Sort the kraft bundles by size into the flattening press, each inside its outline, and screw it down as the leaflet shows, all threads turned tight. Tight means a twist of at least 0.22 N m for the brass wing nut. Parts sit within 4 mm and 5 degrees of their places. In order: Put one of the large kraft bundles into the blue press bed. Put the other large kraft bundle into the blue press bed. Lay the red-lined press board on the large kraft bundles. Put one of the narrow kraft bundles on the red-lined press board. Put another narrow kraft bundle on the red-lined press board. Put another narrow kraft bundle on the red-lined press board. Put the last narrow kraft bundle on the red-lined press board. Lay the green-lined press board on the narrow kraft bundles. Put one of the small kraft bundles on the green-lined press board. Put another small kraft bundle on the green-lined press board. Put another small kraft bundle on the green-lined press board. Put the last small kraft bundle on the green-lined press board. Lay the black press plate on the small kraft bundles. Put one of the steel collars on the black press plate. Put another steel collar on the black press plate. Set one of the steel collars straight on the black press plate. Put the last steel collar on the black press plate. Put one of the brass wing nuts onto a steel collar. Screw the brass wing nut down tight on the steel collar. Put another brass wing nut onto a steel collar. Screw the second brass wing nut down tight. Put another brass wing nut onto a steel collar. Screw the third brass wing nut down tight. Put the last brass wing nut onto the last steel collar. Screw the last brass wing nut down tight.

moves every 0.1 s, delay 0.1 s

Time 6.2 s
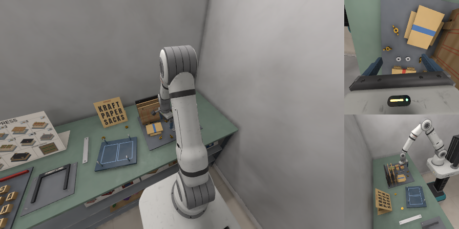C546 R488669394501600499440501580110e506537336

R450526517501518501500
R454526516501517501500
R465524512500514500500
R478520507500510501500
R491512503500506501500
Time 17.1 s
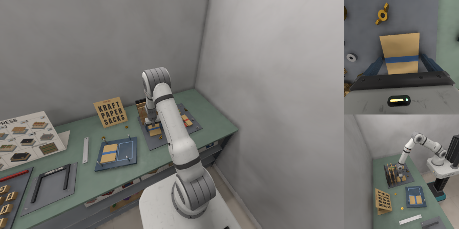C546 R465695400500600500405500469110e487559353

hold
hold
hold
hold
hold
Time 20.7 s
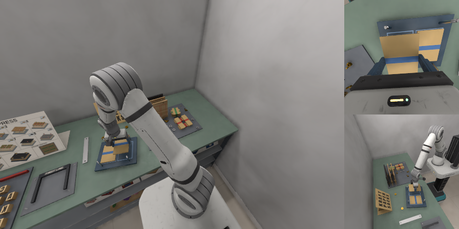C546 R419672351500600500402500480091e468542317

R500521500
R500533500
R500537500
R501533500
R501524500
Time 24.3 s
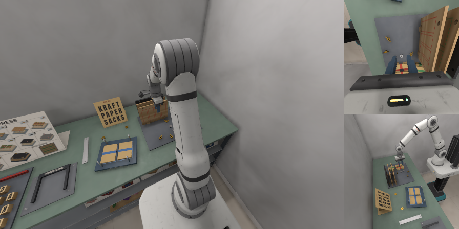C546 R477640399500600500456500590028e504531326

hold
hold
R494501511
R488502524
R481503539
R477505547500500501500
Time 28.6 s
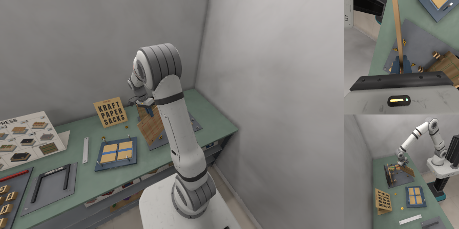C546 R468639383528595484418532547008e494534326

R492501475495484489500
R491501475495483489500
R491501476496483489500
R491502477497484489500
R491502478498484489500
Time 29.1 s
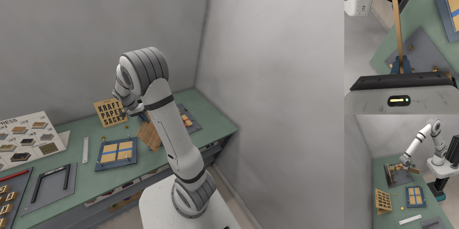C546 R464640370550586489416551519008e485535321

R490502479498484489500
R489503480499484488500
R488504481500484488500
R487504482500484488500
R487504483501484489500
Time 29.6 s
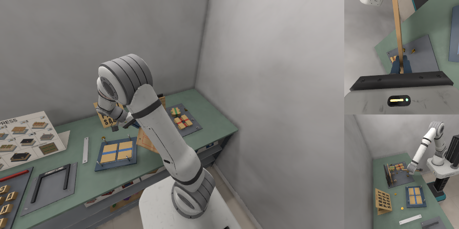C546 R458642360567574505426567495008e475537316

R487505485501483489500
R487506486502483490500
R487506488502482491500
R487506489503482492500
R486506489503482492500
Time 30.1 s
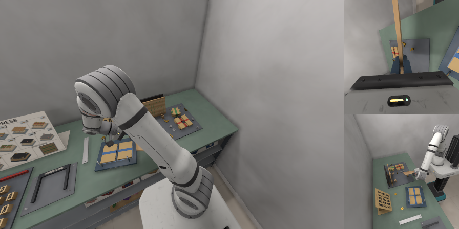C546 R451645353574561529443579477008e465541309

R485506490504482492500
R484507490505482492500
R484507490505482492500
R483508491506483493500
R483508492506483493500
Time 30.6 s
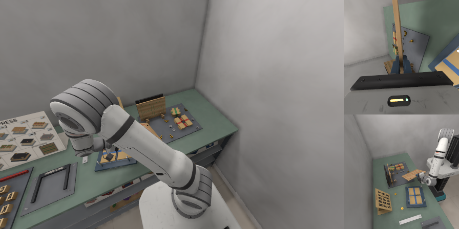C546 R442649348566547559465588469008e455546299

R482509492506482494500
R481509491507482494500
R481509491507482494500
R480509491508482495500
R480509491508482496500
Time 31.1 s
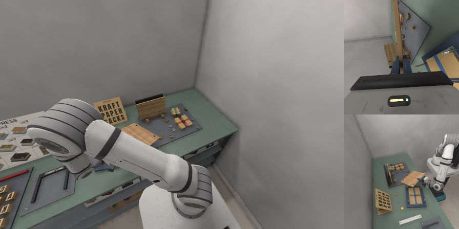C546 R434654344550534580482594471008e448551292

R481509491508482496500
R481509491508482496500
R480509491509482497500
R480509490509482498500
R480510490509483498500
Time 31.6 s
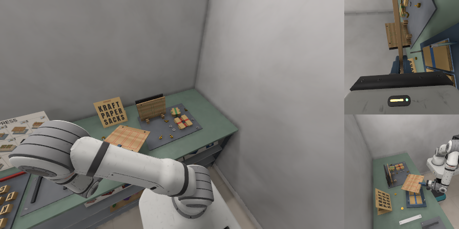C546 R424659339523519595496598482008e441559283

R480510490509483499500
R480512490509482499500
R480516489508482500500
R480520488508483500500
R483518490506487500500
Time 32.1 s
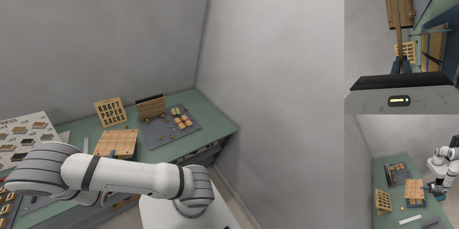C546 R413666334492505600501600495008e434570277

R489514493505491500500
R495506497502495501500
R499502499
hold
R501499500501500500500
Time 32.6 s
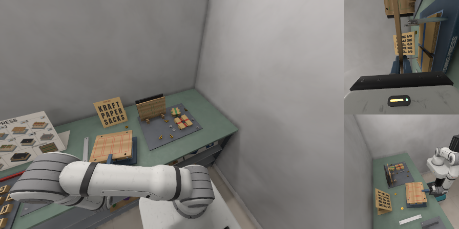C546 R409671332481500598500600500008e430578275

hold
R500501500
R500506500
R500509500
R500509499
R500507499
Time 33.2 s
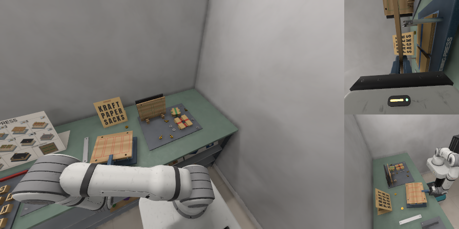C546 R409673332480500598500600500008e429580274

R500506500
R500505500
hold
hold
hold
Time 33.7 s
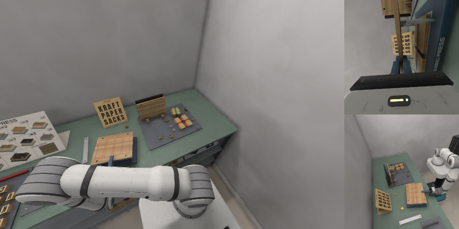C546 R409676332480500598500600500008e428583274

hold
R500506500498500500500
R501512500495500499500
R501515500494500499500
R500513500493500499510
R500508500496500499505
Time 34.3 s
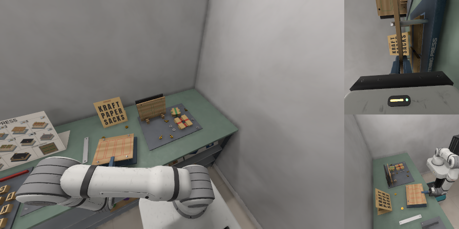C546 R409680332480506598501600494008e428584274

hold
hold
hold
hold
R500498500500500500503
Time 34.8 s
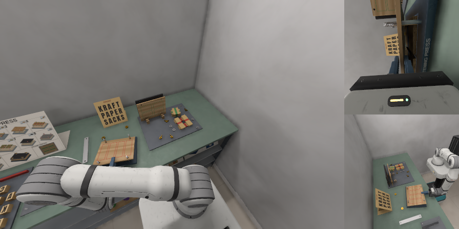C546 R409682331481510598502599490014e428584274

R500500499497500500500
R500503498494500499500
R501508498491500498500
R501510497489500497500
R501510497488500497500
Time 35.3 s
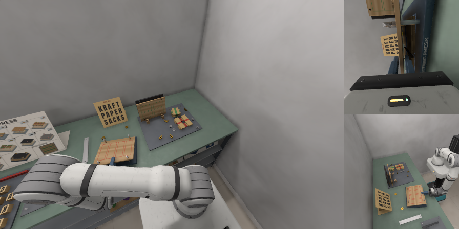C546 R409684331481518597503598483017e429581275

R501509497488500497500
R501508497490501498500
R501505497492501499500
R501503494
R502500491
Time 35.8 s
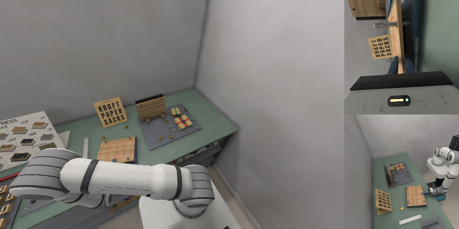C546 R409688329482535592507593465017e431575276

R502500489
R502499488
R503500487
R503500486
R502500490
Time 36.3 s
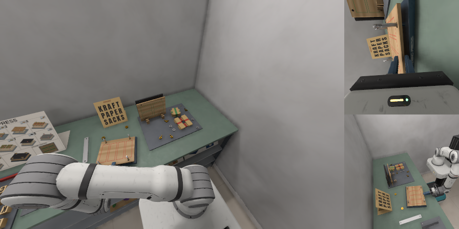C546 R410688324482537591507593464017e432574271

hold
hold
hold
hold
R501494499496502499500
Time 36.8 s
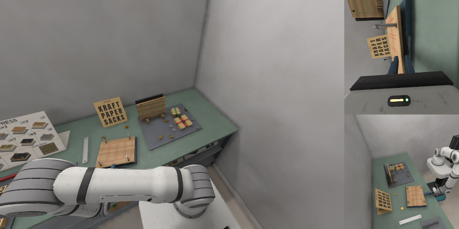C546 R411688322482537591507593464017e432575269

R502487498493506498500
R503479497489510498500
R504476496486512498500
R504473496484513498500
R505474497484513499500
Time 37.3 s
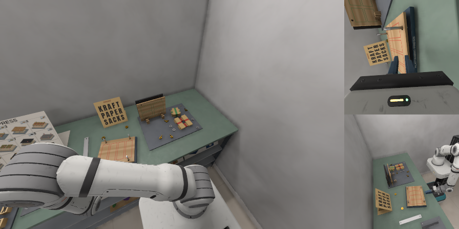C546 R412680320496552585504585448017e439562272

R508479500484513499500
R512484505484513500540
R516490511484513500540
R519494514484513501540
R521497516484513501540
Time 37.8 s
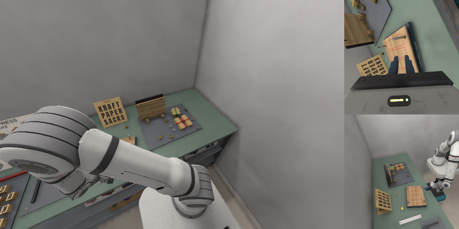C546 R418672322513574566490568427021e452546281

R522498517485514502532
R523499518485514503500
R522498518484513504500
R521497517484512504500
R521495517485512504500
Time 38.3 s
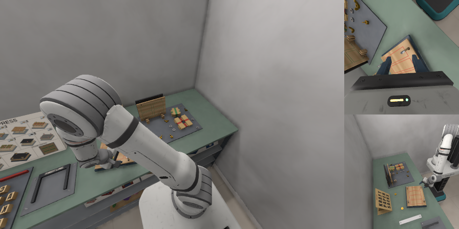C546 R429670331521589540469545416058e462539294

R523492519488512505500
R527489524491512505500
R534493530493510504500
R539500536495509503500
R543505539497509503500
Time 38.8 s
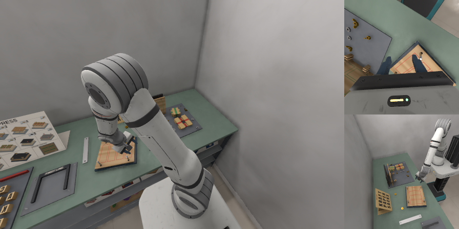C546 R443667344519596518450526418058e474533305

R543505539498508503500
R543506538498508503500
R542507539498508503500
R542508539498508503500
R542507540498508503500
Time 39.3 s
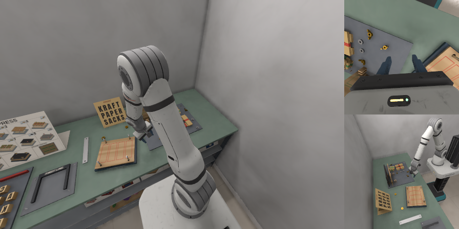C546 R464671363516598511437519425058e486533319

R543506539498508503500
R542507540498508503500
R542507540498508503500
R542507540499509503500
R542507540499509504500
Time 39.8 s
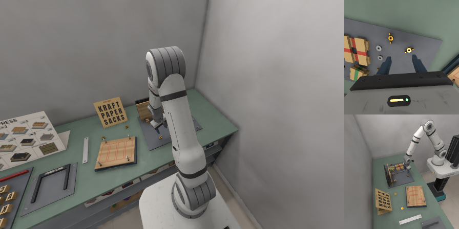C546 R486674384511599505426511434058e498537333

R542507539499508504500
R542507540499508504500
R542507540499508503500
R541508539499508503500
R538509536499508503500
